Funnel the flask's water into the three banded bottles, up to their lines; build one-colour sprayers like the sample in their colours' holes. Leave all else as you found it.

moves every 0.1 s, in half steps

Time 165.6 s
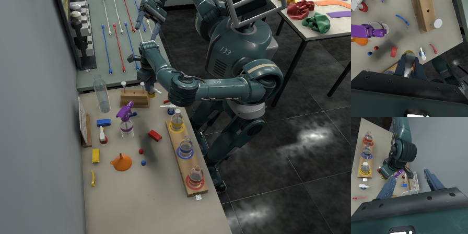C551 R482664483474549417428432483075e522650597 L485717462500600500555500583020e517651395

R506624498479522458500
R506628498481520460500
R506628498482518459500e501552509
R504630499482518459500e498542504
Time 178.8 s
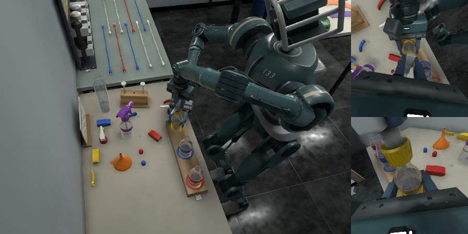C551 R517754439476537410403500526055e549703555 L519727446501600501585500447020e552638389

L506502494500608500500
L504502495499610498500
L502502496499608498500
L501502494500608500500
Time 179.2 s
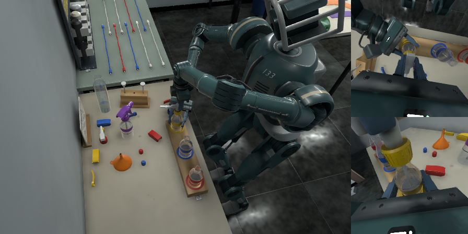C551 R517754439476537410403500526055e549703555 L519727445501600500512499401020e550643384

L501502494500608500500
L499502496500606500500
L498502497499606498500
L498502497499608498500
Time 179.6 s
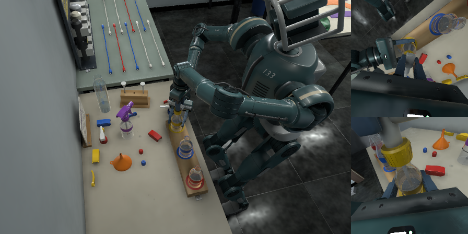C551 R517754439476537410403500526055e549703555 L519727443500600498438499422020e549648381

L498502497502608499500
L496502498502608499500e496518491
L496502501500606500500
L497502502500606500500
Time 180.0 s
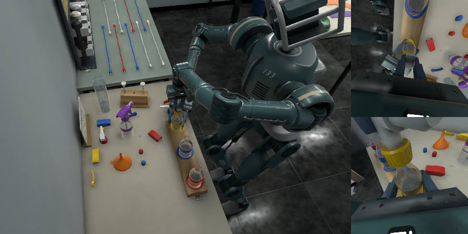C551 R517754439476537410403500526055e549703555 L518727443499600498401499489020e548651379

L497502502499608498500
L496502505501608497500
L496502505501608497500
L499502506502606499500
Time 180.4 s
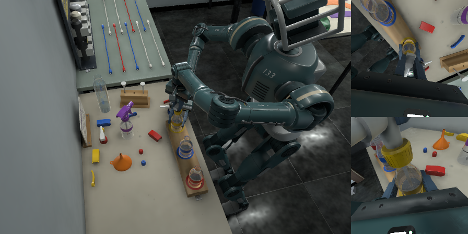C551 R517754439476537410403499525055e549703555 L517728443499600498422500563020e548655378

L500502507502606499500e499510498
L500502507501608497500
L501502509501608497500
L503502508501606497500
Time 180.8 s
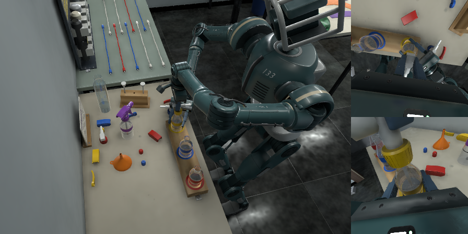C551 R517754439476537410403499525055e549703555 L516728444498600499490501599020e547657378

L503502508501606497500
L504502507502602499500
L504502507502594499500
L505502504501570497500
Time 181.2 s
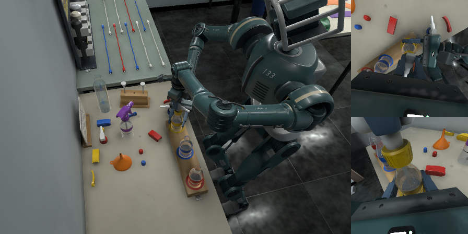C551 R517754439476538411403499525055e549703555 L516728445498600500551501586020e547660378

L503502505501546497500
L504502502502522499500
hold
hold
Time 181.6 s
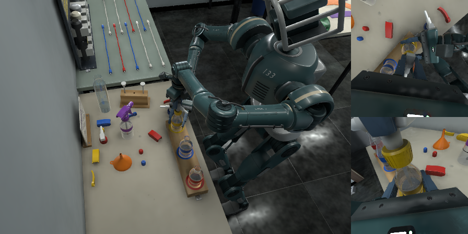C551 R517754439476538411403499525055e549703555 L517728446498600500568501573020e547661378

hold
hold
L501502502502500499500
R497500499499500498510
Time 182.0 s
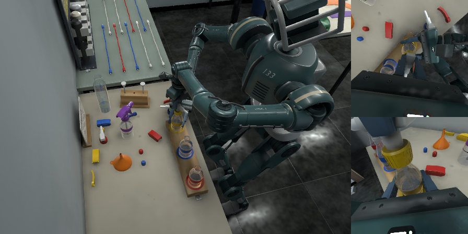C551 R517754439476538410403499525056e549703555 L517728446499600500569501573020e547661378

hold
hold
hold
hold
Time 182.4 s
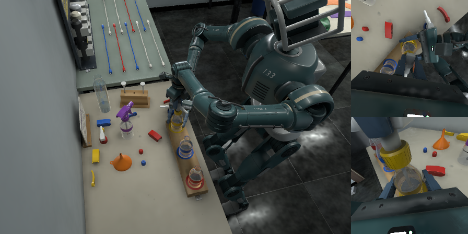C551 R517754439476537410403500525065e549703555 L517728446499600500569501572020e547661378

L500498500
L500496500502494499500
L499494498502470499500
L499492498500440500500e501486502
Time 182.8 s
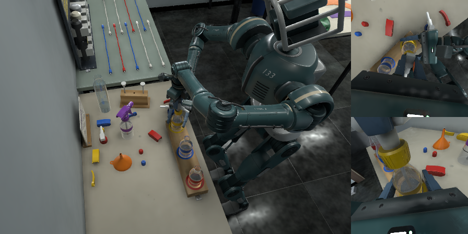C551 R517754439476537410403500525065e549703555 L517728446499600501562500578020e547660378

L498494497500416500500e503480501
L499498496502400499500
L498500494502394499500
L501498494502392499500
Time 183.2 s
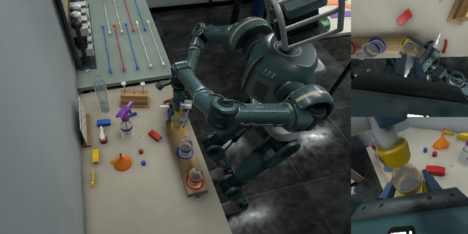C551 R517754439476537410403500525065e549703555 L516727444499600500488500599020e547657378

L501500494502392499500
L504500495500392500500
L504498495502392499500
L505498497502392499500e502482503
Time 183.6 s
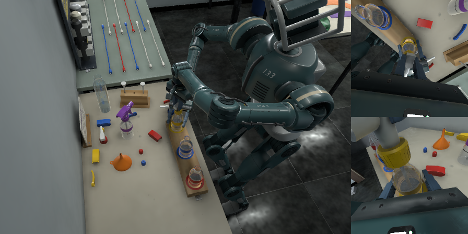C551 R517754439476537410403500525065e549703555 L517727443499600499420500561020e548655378

L505500497502392499500
L506500498500392500500
L506498498500392500500
L506498501502392499500
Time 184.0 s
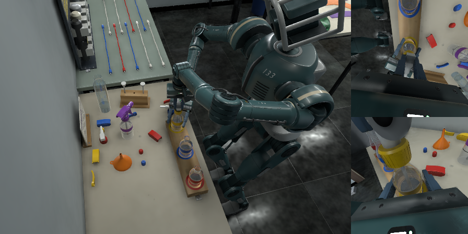C551 R517754439476537410403500525065e549703555 L518727443500600499401500485020e548652379

L506498501502392499500e504478507
L507500503500392500500
L505498504500392500500
L503498505500392500500
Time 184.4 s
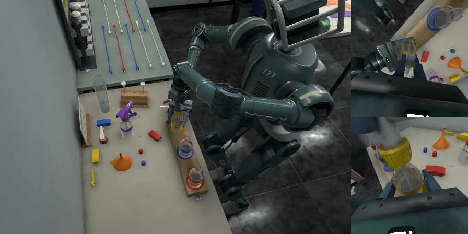C551 R517754439476537410403500525065e549703555 L519727443501600499434500425020e549648381

L503498505502392499500
L502500506502392499500
L502500506500392500500
L499500506500392500500e508474519
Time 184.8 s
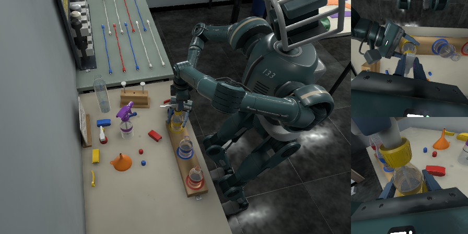C551 R517754439476537410403500525065e549703555 L520727445501600500507500400020e550644383

L497498507500392500500
L496496505501392502500
L495498503501392502500
L495498503500392500500
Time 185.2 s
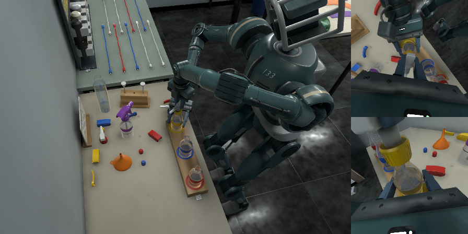C551 R517754439476537410403500525065e549703555 L519727446501600501577500436020e552639387

L495498503500394500500
L496500501500400500500
L497502499500430500500
L498504501500464500500
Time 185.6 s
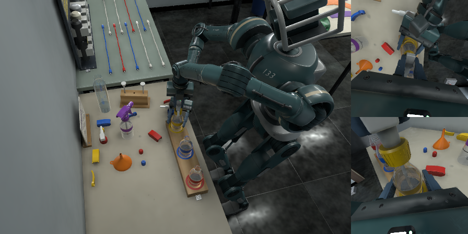C551 R517754439476537410403500525065e549703555 L518727446500600501600500501020e554635392

L498504501500486500500
hold
hold
hold
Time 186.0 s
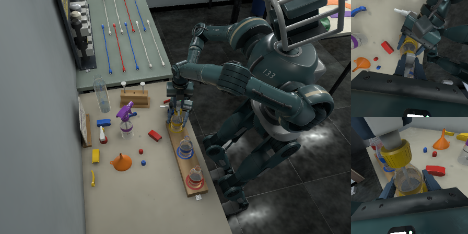C551 R517754439476537410403500525065e549703555 L518728446500600501600500505020e554635393

R500500500500500500485
hold
hold
hold
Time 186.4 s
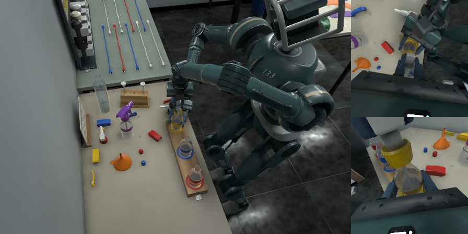C551 R517754439477537410403500525056e549703555 L518728446500600501600500505020e554635393

hold
hold
R498500501500500500494
L503500498500522500500
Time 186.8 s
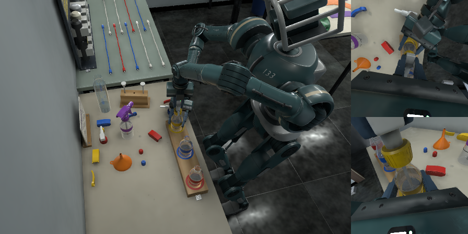C551 R517754439477537410403500525055e549703555 L518728446500600501600500503020e554635393

L504502499500552500500
L506502498499578498500
L506502498499596498500
L507502496499606498500
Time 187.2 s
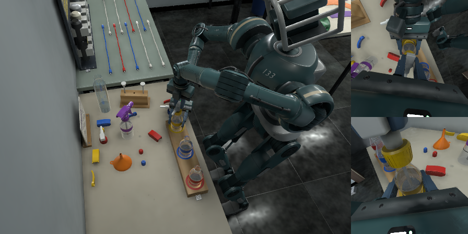C551 R517754439477537410403500525055e549703555 L519728446500600501584500445020e552638389

L506502494499608498500
L504502495499608498500
L504502495499608498500
L503502493499608498500
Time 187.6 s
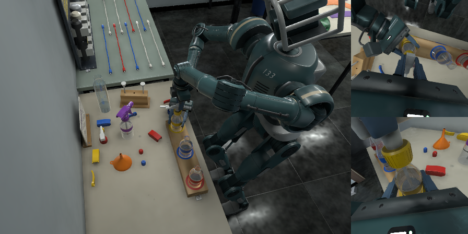C551 R517754439477537410403500525055e549703555 L519728445500600500519500402020e550643384

L501502494499608498500
L499502496499608498500e495518489
L499502496499608498500
L498502497499608498500
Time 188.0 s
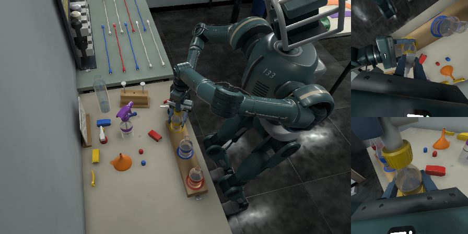C551 R517754439477537410403501525055e549703555 L519728444500600499443499418020e549647381

R500500500 L498502497499608498500
L496502498499608498500
L496502498499608498500
L496502501499608498500
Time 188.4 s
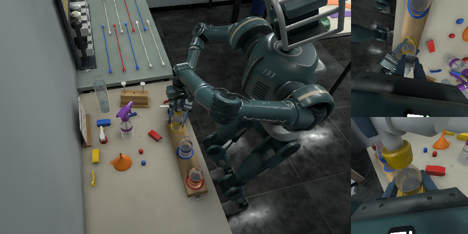C551 R517754439477537410403500525055e549703555 L518728443500600499401499483020e548651379

L496502501500610500500
L497502502500610500500e497512499
L495502503499608498500
L496502505499608498500
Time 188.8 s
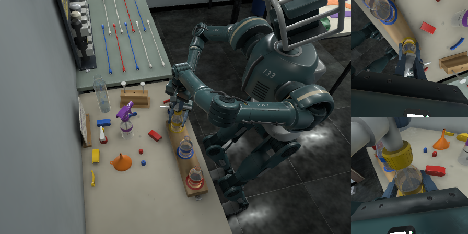C551 R517754439476537410403500525055e549703555 L517728443499600499419500559020e548654378

L497502507499608498500
L499502506500608500500
L500502507502610499500
L502502506502610499500
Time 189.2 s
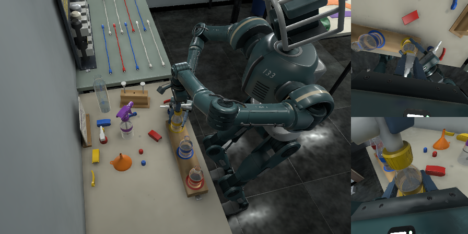C551 R517754439476538410403499525055e549703555 L516728444498600499476500597020e547658378

L503502508500608500500
L503502508500606500500
L504502507501600497500e500504500
L503502505501580497500
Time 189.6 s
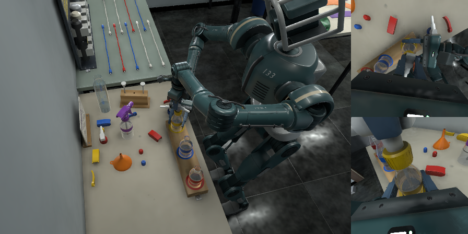C551 R517754439476538411403499525055e548702555 L516728445498600500557501582020e547660379

L505502504502554499500
L504502502502530499500
hold
hold
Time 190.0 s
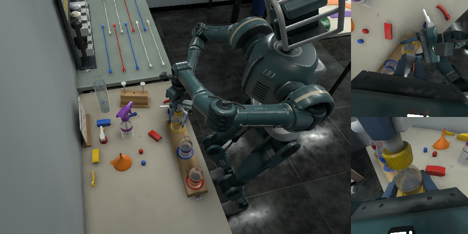C551 R517754439476538411403499525055e548702555 L517728446498600500572501569020e547660379

hold
hold
hold
R498500501499500498510
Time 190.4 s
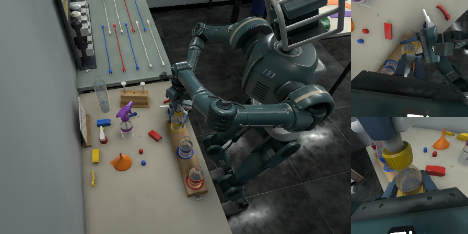C551 R517754439476538411403499525056e548702555 L517728446498600500572501569020e547660379

hold
hold
hold
hold
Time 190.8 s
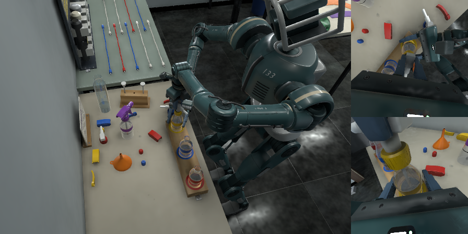C551 R517754439476538410403500525065e548702555 L517728446499600500572501569020e547660378

L501498502
L501496502502492499500
L497494499502464499500
L496492498502432499500
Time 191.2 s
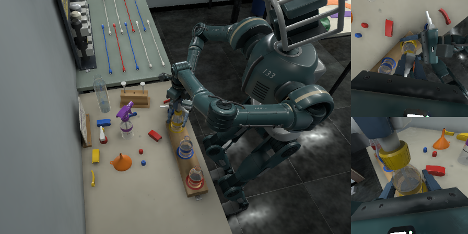C551 R517754439477538410403500525065e548702555 L517728445500600500559500581020e547660378

L497494495502408499500
L498498494501394502500
L499498496500390500500
L501498494502390499500
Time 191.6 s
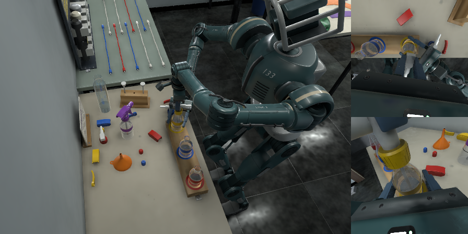C551 R517754439477538410403500525065e548702555 L516727444499600500486500599020e547658378

L501500494502388499500e503482501
L503500493500388500500
L505498497500388500500
L505498497500388500500
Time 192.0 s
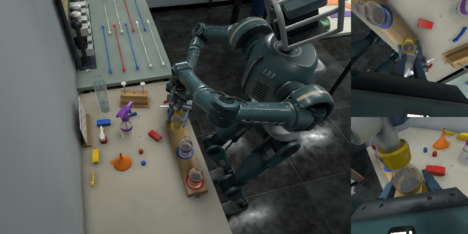C551 R517754439477538410403500525065e548702555 L517727443499600499424500565020e548654378

L505498497502388499500
L506500498502388499500
L506500498502388499500
L507498500500388500500e503480508
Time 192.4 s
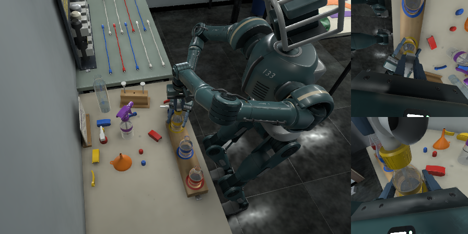C551 R517754439477538410403500525065e548702555 L518728443500600499401500488020e548652379

L506498501500388500500
L505500504500390500500
L505500504500390500500e504478514
L503498505500388500500
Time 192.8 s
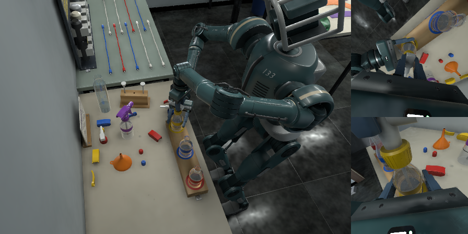C551 R517754439477538410403500525065e548702555 L519728444501600499450500413020e549648381

L502498506500388500500
L502498506500388500500
L499500506500388500500
L499498506502388499500
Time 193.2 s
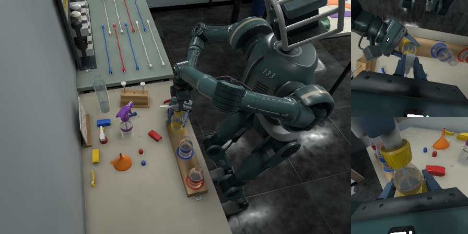C551 R517754439477538410403500525065e548702555 L520728445501600500520499402020e550643384

L498498504501388502500e509472521
L496498505500388500500
L496500505500390500500
L495500503500396500500
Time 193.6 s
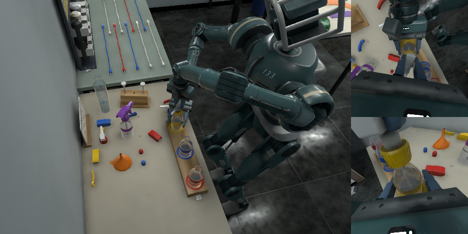C551 R517754439477538410403500525065e548702555 L519728446501600501585500448020e552638388

L497502502501428502500
L498504501501464502500
L500504500500488500500
hold
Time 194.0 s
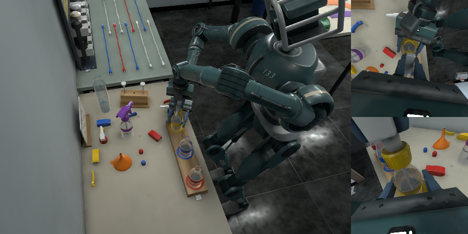C551 R517754439477538410403500525065e548702555 L518728446500600501598500481020e553636391

hold
hold
hold
R500500500500500500486
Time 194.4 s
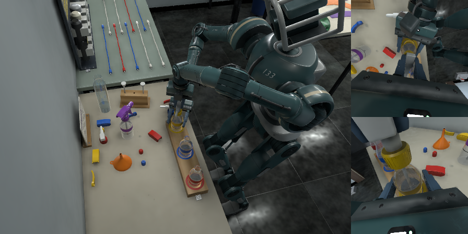C551 R517754439477538410403500525065e548702555 L518728446500600501598500480020e553636391

hold
hold
hold
hold
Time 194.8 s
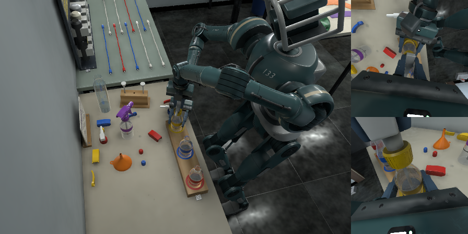C551 R517754439477538410403500525056e548703555 L518728446500600501598501480020e553636391

R498500501500502500494
L502500499499512498500
R498500501500500500500 L503502498499540498500
L505502497499570498500
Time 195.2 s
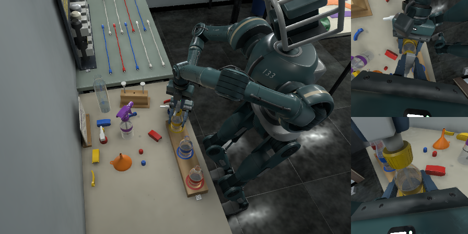C551 R517754439476538410403500525055e549703555 L518728446500600501592501461020e552637390

L507502496499592498500
L507502496499606498500
L504502495499610498500
L504502495499612498500
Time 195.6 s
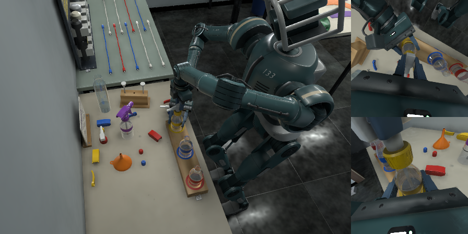C551 R517754439476537410403500525055e549703555 L519728445500600501548501412020e551642385

L503502493499612498500
L501502494497612499500e495518489
L499500496499610498500
L499500496499610498500
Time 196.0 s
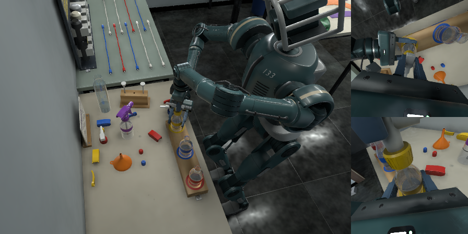C551 R517754439476537410403500526055e549703555 L519729444501600500469500405020e549647382

L497500495500612500500
L498500497500612500500
L496500498500612500500
L496500501499612498500
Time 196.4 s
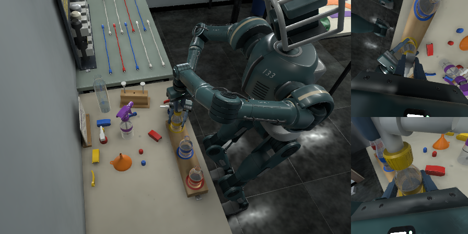C551 R517754439476537410403500525055e549703555 L519729443500600499409499458020e549651379

L494500502499612498500e498514497
L495500503500612500500
L497500502502614499500
L498500504500620500500
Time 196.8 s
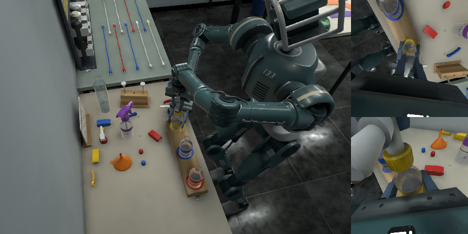C551 R516754439473538411404499529057e550704555 L517729443499600499410500544021e548654379

L496502505500622500500
L496502505500618500500
L499502506500620500500
L499502506500620500500e498508501
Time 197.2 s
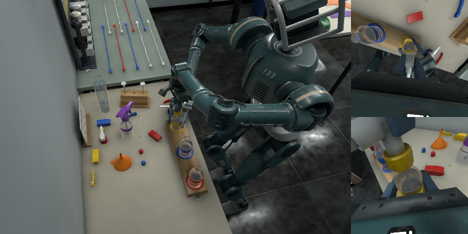C551 R516754439473538412404500529057e549703555 L517729444499600500471500596024e547658378

L500502507500620500500
L500502507501620502500
L501502509501616502500
L503502508501602502500
